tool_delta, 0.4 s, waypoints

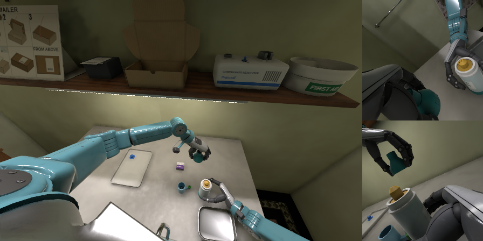R 120 654 244, -94 30 18, 19 1 98, 62, tips 15 8 124, 21 85 125, 4 85 125. L 88 544 358, -1 100 0, -100 -1 6, 45, tips 15 -17 124, 20 -77 125, 3 -77 125. Base. Camera 1515, 0 64 77, 100 0 0

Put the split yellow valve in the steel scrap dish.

R530502459506453494501t500500500i500500500m501500500 L485504500501501525485t502465490i500523495m501514497 B500500500
